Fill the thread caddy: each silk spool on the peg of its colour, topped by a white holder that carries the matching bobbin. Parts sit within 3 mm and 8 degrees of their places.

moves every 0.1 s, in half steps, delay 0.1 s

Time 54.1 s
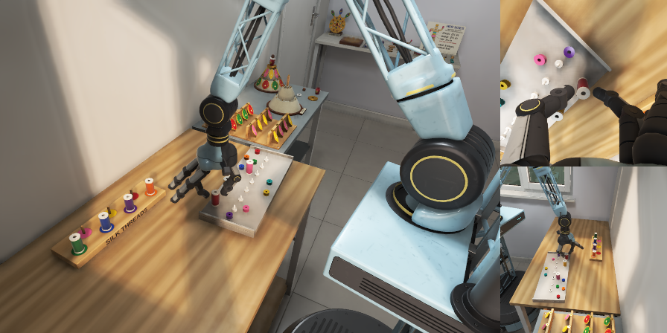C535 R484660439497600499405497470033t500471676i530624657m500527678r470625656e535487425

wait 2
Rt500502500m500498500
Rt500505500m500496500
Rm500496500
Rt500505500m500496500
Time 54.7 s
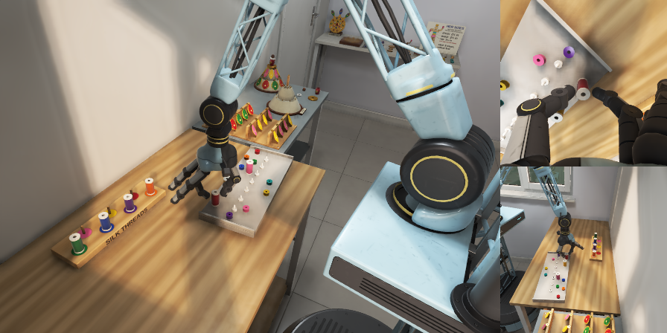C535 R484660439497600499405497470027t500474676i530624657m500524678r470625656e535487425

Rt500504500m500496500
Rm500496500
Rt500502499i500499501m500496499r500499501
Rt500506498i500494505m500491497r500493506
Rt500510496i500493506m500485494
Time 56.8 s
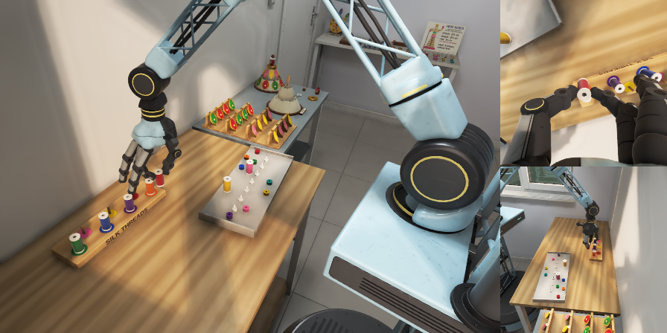C535 R437644441498600497428497431019t500478675i530596676m500521677r470595676e522500429

R418518501501476502500
R431528506501480502500
R453530504501486502500
R473524499501492502500
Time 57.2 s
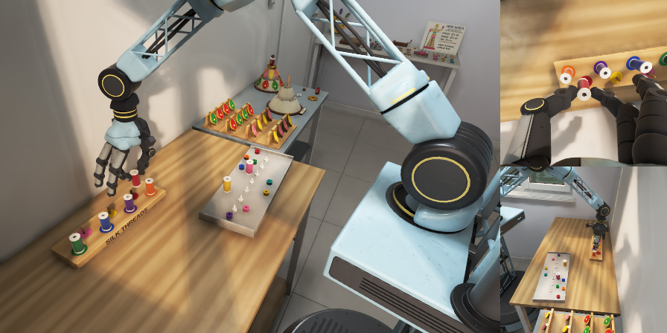C535 R420648442499600497441497420019t500478675i530594676m500521677r470595676e513511432

R489512499
hold
hold
hold
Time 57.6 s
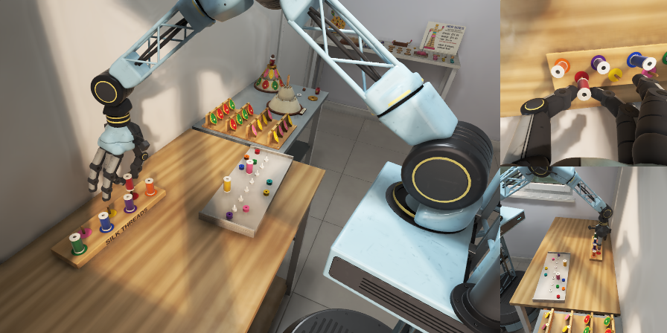C535 R418651441498600497443497418019t500478675i530594676m500521677r470595676e512513432

hold
R501500502
R501504502
R501510504499500502500
R501512502
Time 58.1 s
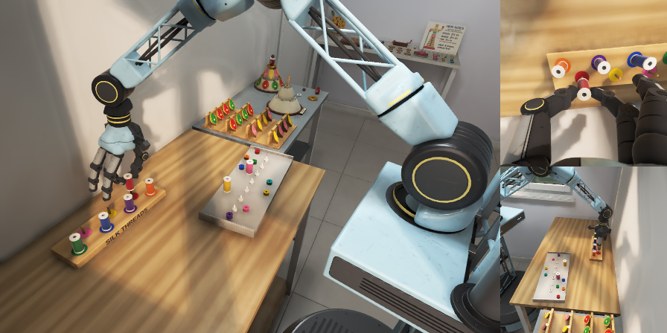C535 R418651442498600497443496418019t500478675i530594676m500521677r470595676e512513433

R502512501
R501512498
R499512498
R500510500
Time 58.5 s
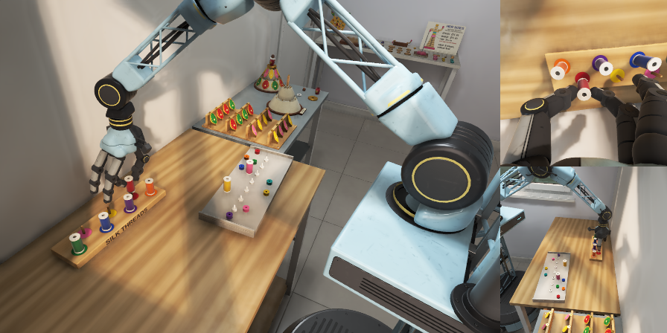C535 R418654442497600497443496418019t500478675i530594676m500521677r470595676e511515433

R501510502
R500512500
R500512500
R500510500
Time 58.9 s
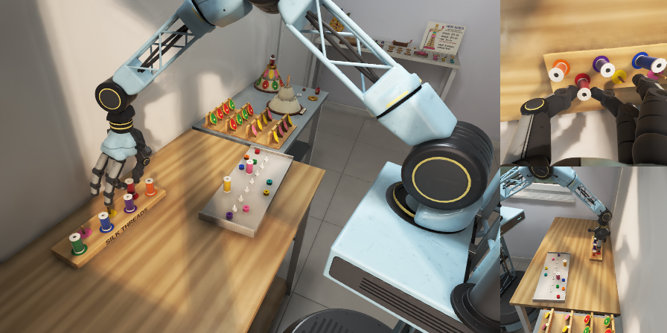C535 R418656442497600497443496418019t500478675i530594676m500521677r470595676e510516433

R502510499
R502512499
R500512500
hold
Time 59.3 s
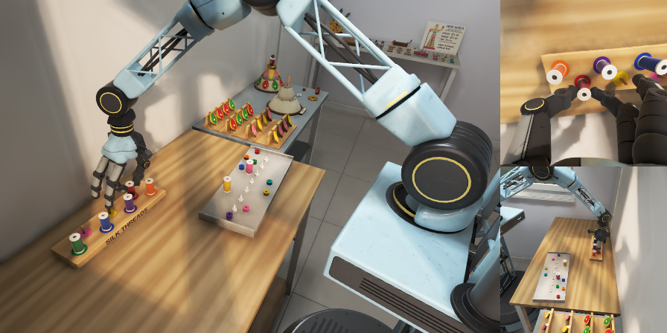C535 R418659442497600497443496418019t500478675i530594676m500521677r470595676e510517434

hold
Rt500508497m500488496
Rt500503499m500495499
Rt500499500m500501500
hold
Rt500499500m500501500
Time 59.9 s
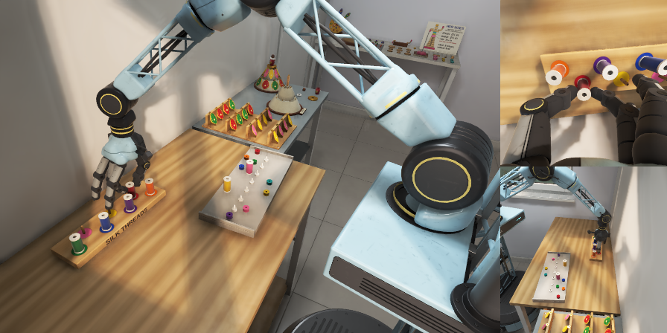C535 R418659442497600497443496418023t500477676i530594676m500522678r470595676e510517434

Rt500499500
Rt500497500i500504498m500503500r500504498
Rt500494500m500505500
Rm500504500
Rt500497500i500512494m500502500r500512494
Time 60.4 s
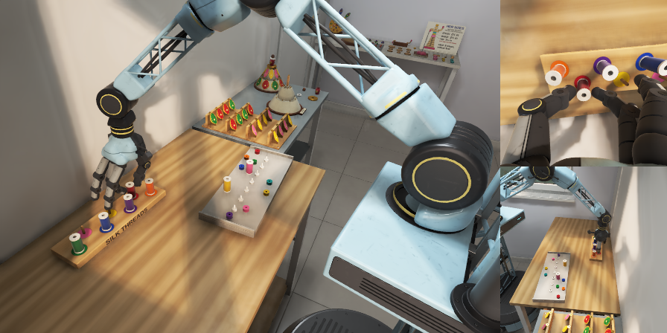C535 R418659442497600497443496418031t500472676i530597674m500526678r470598674e510518434

Ri500515492r500518489
R500490500i500520488r500516490
R501476502r500513491
R504460501i500512491r500509494
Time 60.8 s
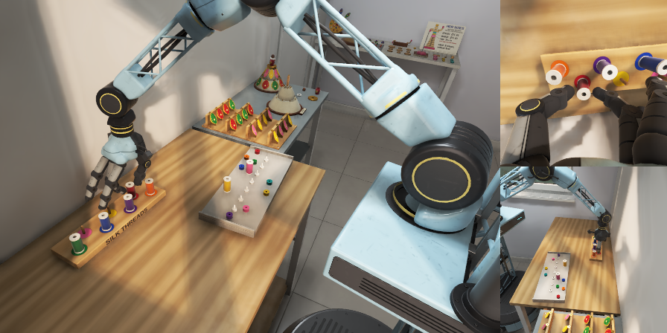C535 R418657442497600497443496418032t500471676i530617663m500527678r470616664e510516433

R509454502i500507494r500507495
R524466504r500505496
R543484507499500498500
R568494513i500501499r500502498
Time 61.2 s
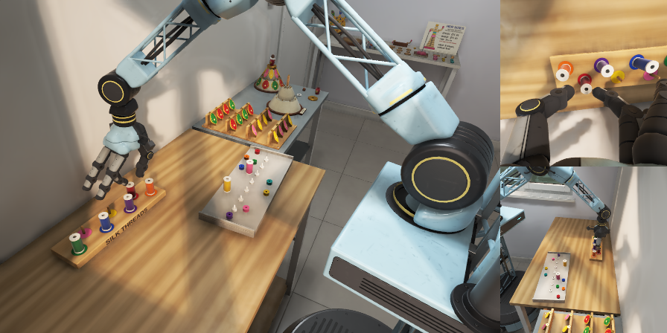C535 R423650443497600497443496418032t500471676i530624658m500527678r470623658e515510433

R590498517i500501499
R603498520
R605500522
R605500520
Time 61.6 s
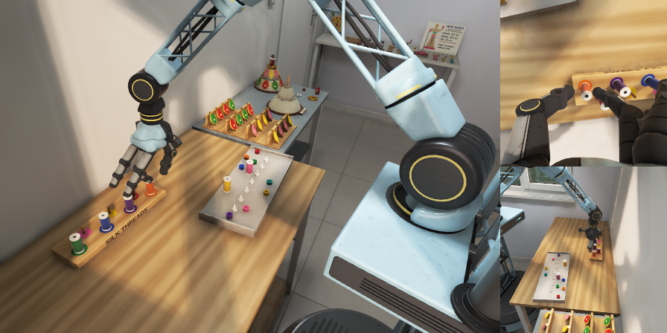C535 R444650447497600497443496418032t500471676i530625657m500527678r470624657e527500436

R607500519
R607498519
R607500521
R605500522501500498500
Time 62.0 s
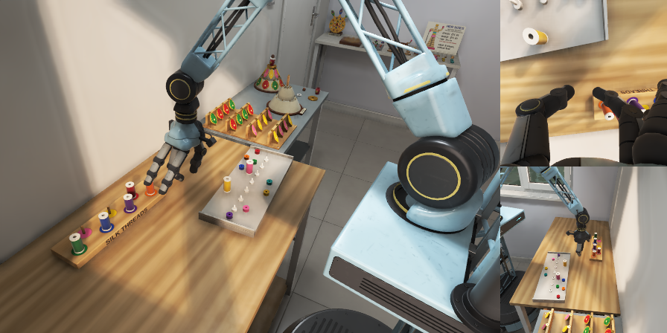C535 R467650451497600497443496418032t500471676i530625657m500527678r470624657e540491438

R605500520
R595506516
R583512517
R559516513
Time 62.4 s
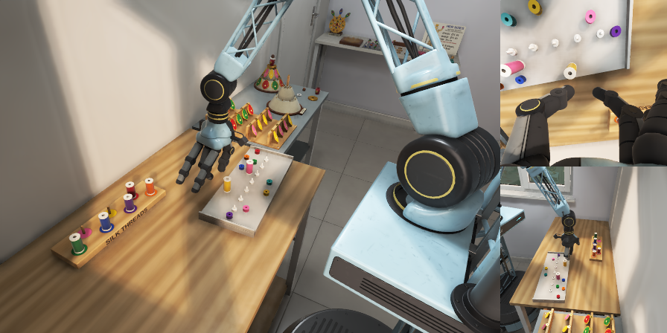C535 R487652455498600497443496418032t500471676i530625657m500527678r470624657e550486439

R537516509
R518510504
hold
hold
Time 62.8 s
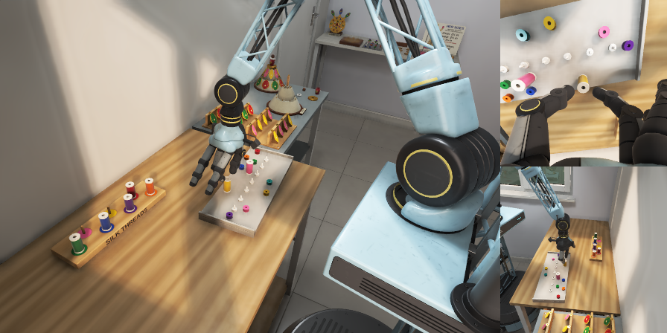C535 R492654456498600497443496418032t500471676i530625657m500527678r470624657e552486440

hold
R500510500
R499522498
R499526498
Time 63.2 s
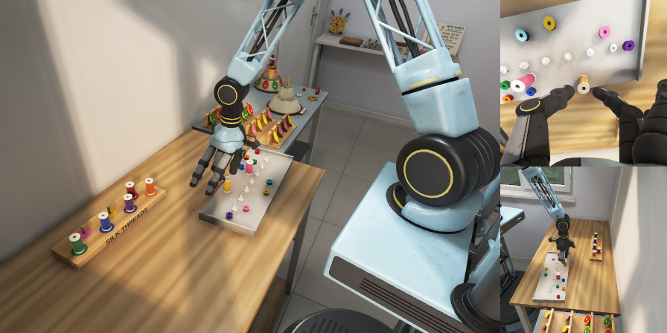C535 R492656456498600497442497418032t500471676i530625657m500527678r470624657e550488441

R500524500
R501518502
R500512500
hold
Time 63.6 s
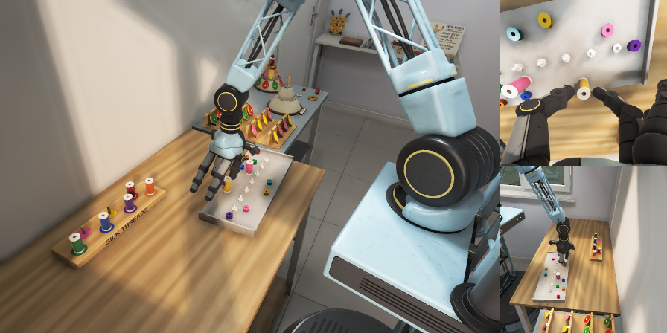C535 R492660456498600497443497418032t500471676i530625657m500527678r470624657e548490442

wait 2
Rt500503500m500497500
R500500500t500505500m500496500
Rm500496500
Rt500505500m500496500
